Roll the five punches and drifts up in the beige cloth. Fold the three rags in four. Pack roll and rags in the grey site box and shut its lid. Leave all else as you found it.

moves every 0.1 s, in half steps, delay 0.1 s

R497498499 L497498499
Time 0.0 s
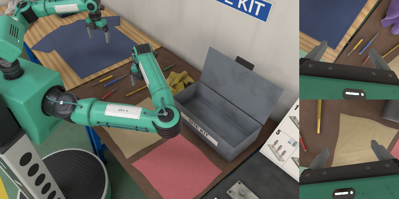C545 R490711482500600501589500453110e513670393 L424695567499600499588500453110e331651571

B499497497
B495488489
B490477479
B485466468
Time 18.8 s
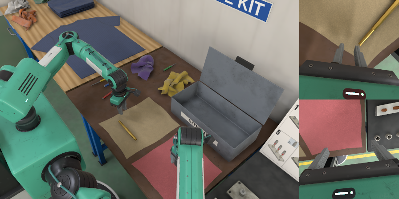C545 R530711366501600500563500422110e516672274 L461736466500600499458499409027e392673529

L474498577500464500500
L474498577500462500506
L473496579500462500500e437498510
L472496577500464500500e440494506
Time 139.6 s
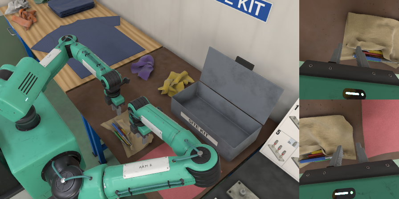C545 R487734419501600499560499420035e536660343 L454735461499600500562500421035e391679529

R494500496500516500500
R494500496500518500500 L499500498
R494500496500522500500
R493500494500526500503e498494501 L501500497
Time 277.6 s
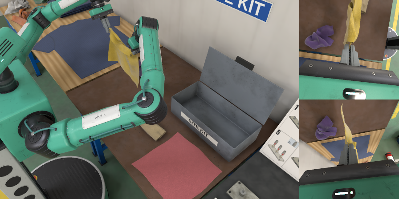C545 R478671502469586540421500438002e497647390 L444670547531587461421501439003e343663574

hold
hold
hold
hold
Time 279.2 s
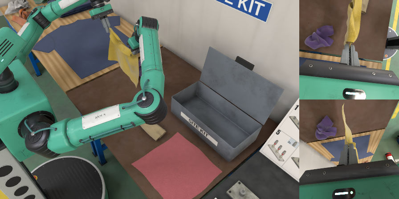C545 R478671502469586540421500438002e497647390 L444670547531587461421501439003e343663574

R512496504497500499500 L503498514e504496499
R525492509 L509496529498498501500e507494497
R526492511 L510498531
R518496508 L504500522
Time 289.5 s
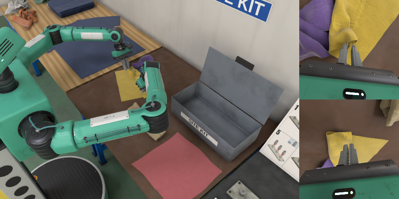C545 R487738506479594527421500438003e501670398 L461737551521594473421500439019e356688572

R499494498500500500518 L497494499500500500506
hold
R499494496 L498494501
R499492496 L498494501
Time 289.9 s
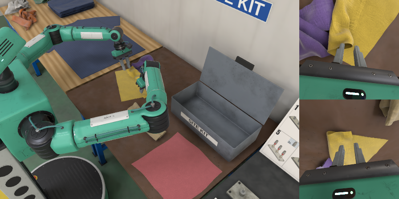C545 R487737505479594527421500438025e501670398 L461737551521594473421500439025e356687572

R494490496499498498500 L494490502502506499500
R488486492496494495500 L491486504506512500500e506486500
R483482490494492491500 L489482504511518500500
R480478487494490491500 L485478506513524501500
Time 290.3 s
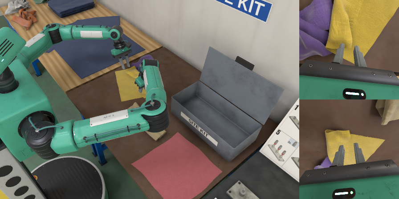C545 R485735504480595524423501436025e501669398 L460735552519595475417502444025e355686573

R474478484492488490500 L483478507515528500500
R474478484491488488500 L484480508516530502500
R474482484492488490500 L482482509514530503500
R477488485493488492500 L483486507513530501500
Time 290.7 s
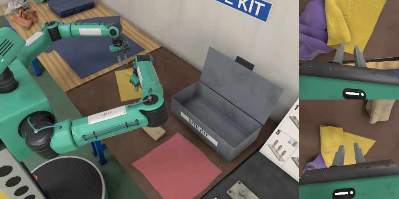C545 R480730501487598516430503429025e500662400 L456730554513598483406506466025e356681573

R475494486493488492500 L485492506513530501500
R474498489494488491500 L484500504512528504500
R472504489494488491500 L484506504510530505500e506494498
R470510490493486492500 L484510502510532503500e502492499
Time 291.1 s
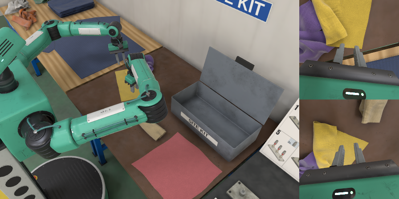C545 R475730499491599511436503423025e499660402 L453730556509599488401507486025e355680573

R468514491493486494500 L484516502510534503500
R467518494493486494500e491496527 L482520503510534505500
R469518493493486494500 L482520503510532505500
R469518493493486494500 L484520502508530503500
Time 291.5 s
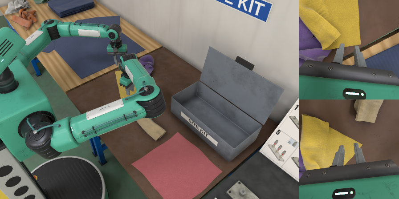C545 R468733498496600505445502417025e497658407 L450734557504600494401504513025e355679573

R474518493493488494500 L486518501506528504500
R477516496496488495500 L487516501506526504500
R481512497497492497500 L491512499505518502500
R488506496497496499500 L493508498503512501500
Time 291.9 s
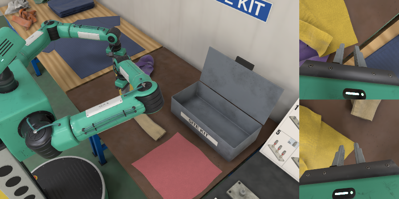C545 R462738497500600500453500412025e495658413 L447738557500600499406501534025e354681573

R492502497499496498500
R497500497500498500500 L497500499500502500500
L499498498
hold
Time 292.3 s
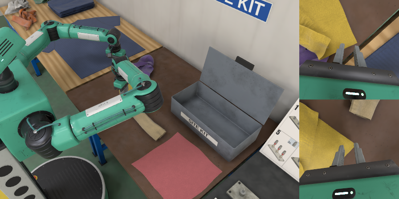C545 R461738497500600499455499411025e495659413 L446739557500600499407500537025e354681573

hold
R496506500 L497506497
R492514501 L495514498
R490524502 L492524497
R488528503 L490530495
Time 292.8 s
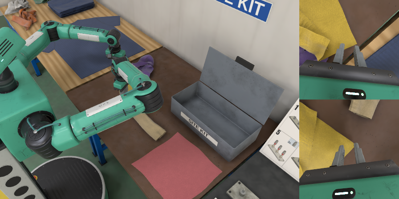C545 R461740497500600500455499411025e495660414 L446741557500600499407500537025e353682573

R490526502 L490526495
R492518501 L494516496
R495508498 L497508497
hold
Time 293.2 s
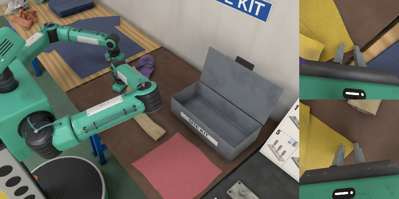C545 R459746498500600499455499411025e495663417 L444747557500600499407500537025e352685574

R499498498
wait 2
R499502498 L499500498
R499504498 L499502498
R499504498 L499504498
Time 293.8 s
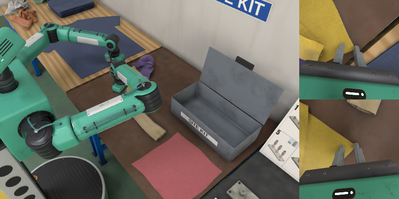C545 R458746498500600500455499411025e495663417 L444747557500600499407500537025e352685574

R499504498 L499506498
L499506498
L499504498
R499506498
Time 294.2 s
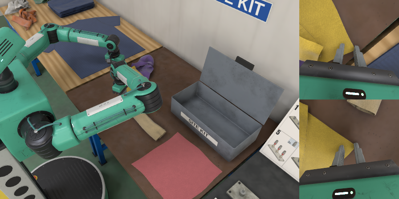C545 R458746498500600500455500411025e495663417 L444748557500600499407500537025e352686574

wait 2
R499504498 L499506498
hold
R499504498500500500497 L499504498501500502497
hold
L501504497
R499504498
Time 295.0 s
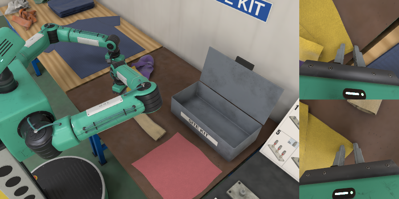C545 R458747498500600500455500411022e495663417 L444748557500600500407500537022e352686573

R499506498498500501496 L499504498500500500497
R499504498
R499504498500500500497 L499504498500500500496
L501504497
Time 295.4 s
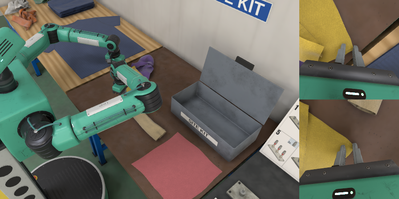C545 R458746498500600500455500411018e495663417 L444748557500600499407500537019e352686573

R501504497498500501496 L501504497500500500497
R502506499
R502504499500500500494 L500504496501500502494
R503504501500500500494 L502504495501500502494
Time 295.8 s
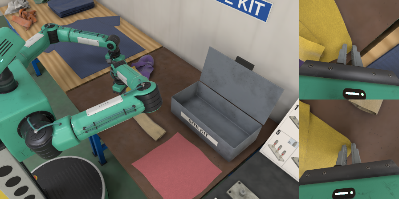C545 R459747499500600500455500411011e495663417 L444748557500600499407501537013e352686573

R503506501 L505504496500500500495
R503506501
L501504497
R500504500
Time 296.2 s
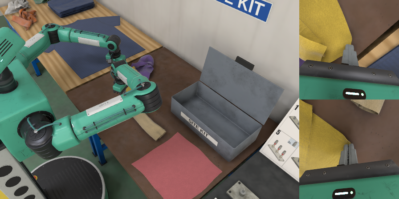C545 R459747499500600500455500411001e495664418 L445748556500600499407500537000e353686573

hold
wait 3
R501498497 L499496498500498500500
R501488497503502501500 L500486496499496498500
R502476499503504503500 L500474496499494498500
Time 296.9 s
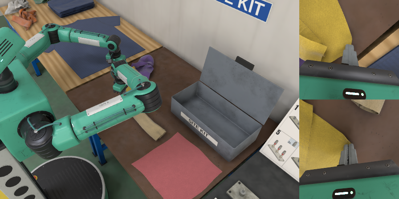C545 R459746499500600500455500411001e495663418 L445748556500600499407500537000e353686573

R501466497503504503495 L498466494497494499500
R499468498503504503500 L499468496497494497500
R500478500 L499478498499494498500
R502490499 L501488497
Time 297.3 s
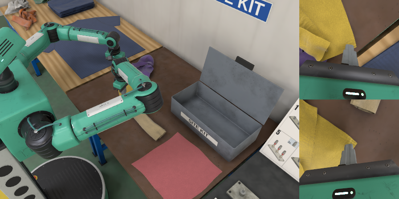C545 R460740499498600502452501412000e495661415 L445742556502600498405502532000e352684574

R501496497
hold
R497498497502500499500
hold
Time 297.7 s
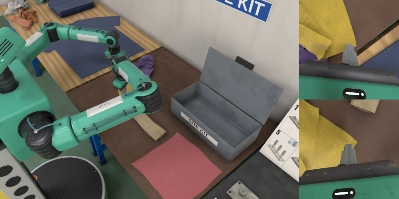C545 R460739499498600502452501412000e495661415 L446741556502600498405502531000e353683574

R499500498
hold
hold
hold
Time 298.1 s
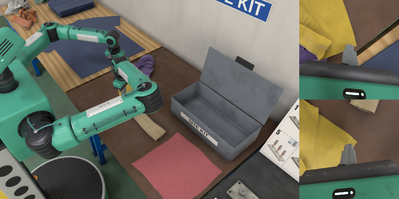C545 R460739499498600503452502412000e495661414 L446741556502600498405502531000e352683574

R499498498500504500500 L499498498500498500500
R499498498500510500510 L499498498500494500510
R501500497498516501508 L499498498500488500508
R501500497498522501509 L500500500500482500503
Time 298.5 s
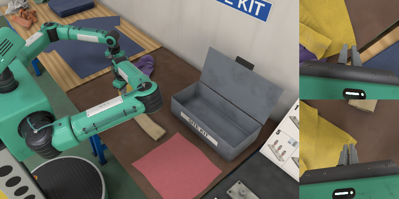C545 R460739499498600503447501415009e495661414 L446741556502600498404502528010e353683574

R501500497497528499500 L500500500500478500500
R501500497499532498514 L500500500501476502507
R501500497499534498500 L500500500501474502500
R500502496497536499507 L500502500501472502507
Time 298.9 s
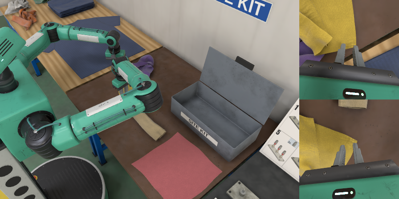C545 R460740499499600502430500429020e495660415 L446741556501600498401501511020e353684573

R501502497498538501500e496494506 L500502500501472502500e507496497
R501502497500536500506 L500502500502472499506
R501502497499534498500 L501500502502474499500
R501502497497530499503 L501502502501478502503
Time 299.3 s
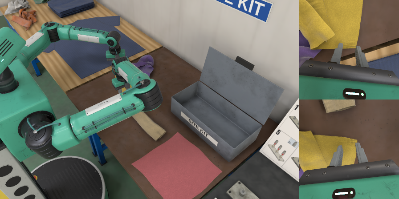C545 R461741499499600501413500451033e494658415 L446742557501600499401501489033e353683573

R501504497497524499500 L500504500501482502500
R501506497500520500500 L500504500500486500500
R501510497500514500500 L501508502500490500500
R501516497500510500500 L501514502500492500500
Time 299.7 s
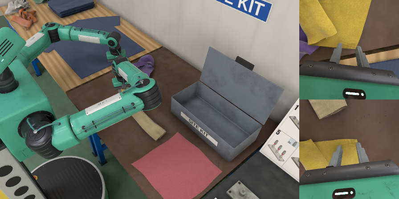C545 R461742499499600500405499468036e494658416 L446743557500600499403500476036e354684573

R502518499500508500500 L502518499500494500500
R502516499502506499503 L500516500502496499503
R499508498
R499500496500500500500 L499500498500500500500
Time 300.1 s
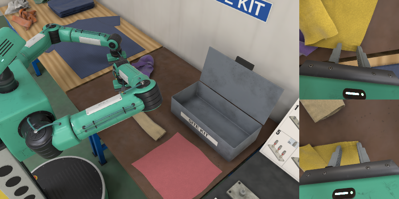C545 R462746499500600500404500473039e494660417 L447747558500600500404500472039e354686573

hold
hold
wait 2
R499500498
R499504498 L499502498
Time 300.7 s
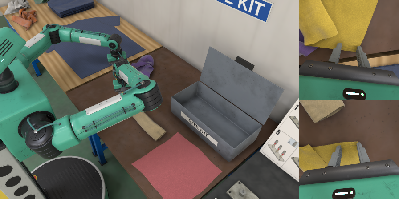C545 R462746499500600500404500473039e494660417 L447747558500600500404500472039e354686573

R499506498 L499504498
R499506498 L499506498
R499506498500500500497 L499506498
L499506498500500500497
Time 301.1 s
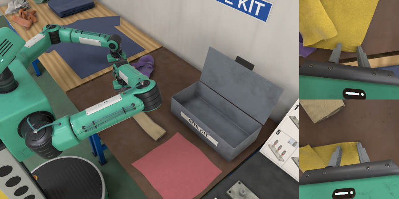C545 R462746499500600500404500473039e494661417 L447748558500600500404500472039e355687573

L499508498
hold
hold
L499506498
R499506498500500500497 L499506498500500500497
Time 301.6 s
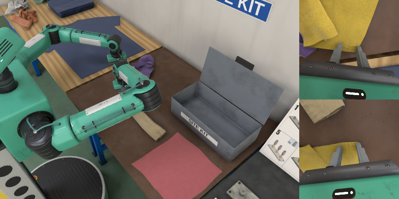C545 R462747499500600500404500473036e494661417 L447748558500600500404500473036e355687573

L500506500
hold
hold
R499506498499500503496 L500506500500500500497
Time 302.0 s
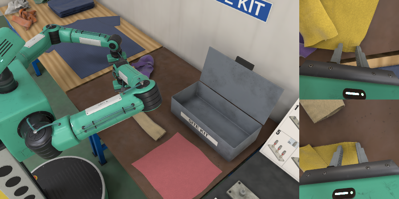C545 R462747499501600501404501473034e494661417 L447748558500600500404500473034e355687573

R501506497 L502504499
R501506497
L500506500
R501506497500500500497 L500506500502500499495
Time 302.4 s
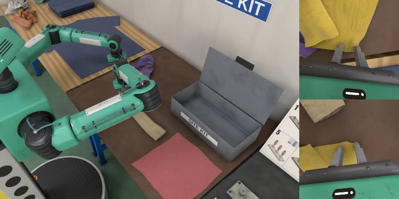C545 R462746499500600500404500473030e494661417 L447748558500600499404500473031e355687573

hold
hold
hold
R501506497498500501495 L502506499500500500496
hold
